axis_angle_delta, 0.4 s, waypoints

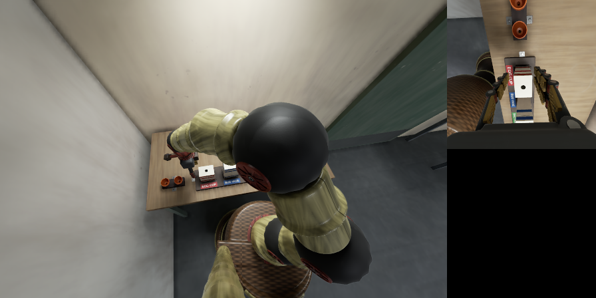R 323 365 993, 1 -2 -100, 98 22 0, 61. Camera 41 199 1722, 49 2 -87, 5 -100 0

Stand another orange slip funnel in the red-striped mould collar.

position: -2.2 9.9 -6.0; rotation: 0.96 0.28 -0.07 0.7
